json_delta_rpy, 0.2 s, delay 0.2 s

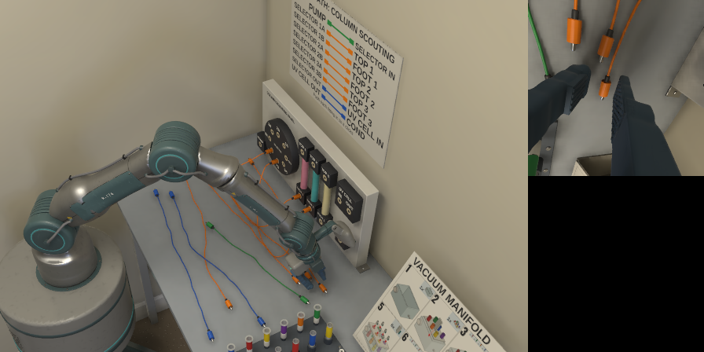R 585 -400 46, 34 -5 -94, 93 -13 34, 30. Base. Camera -201 -1169 1451, 44 58 -69, 79 -61 0

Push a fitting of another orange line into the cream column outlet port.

{"arm": {"position": {"x": 2.2, "y": -14.0, "z": -6.2}, "rotation": {"roll": 0.5, "pitch": 4.7, "yaw": 1.0}, "grip": 0.19}}
